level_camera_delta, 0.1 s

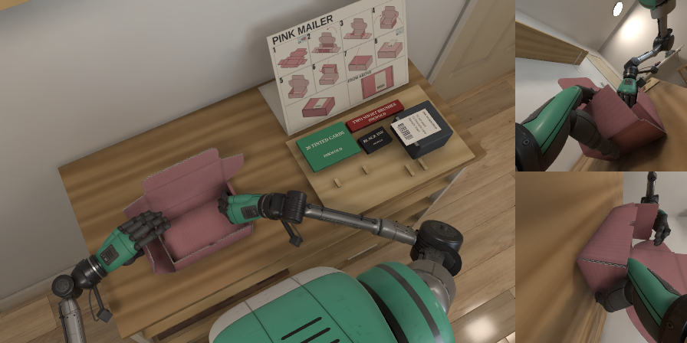R -49 1184 498, -29 69 67, -90 5 -44, 6, tips 12 36 123, 21 56 124, 5 56 124, -13 56 121, -27 58 109. L -234 1117 376, 61 56 57, -50 82 -27, 96, tips 15 12 123, 21 -106 124, 4 -106 125, -12 -107 121, -28 -104 102. Base. Camera 2004, 1 90 44, 100 -1 0

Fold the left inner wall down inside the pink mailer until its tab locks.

R500513502502499501494t505514496i500498499m500499499r501498499l500500500 L508488507505500491500t500497501i500502501m500503500r500503500l500501501 B500500500
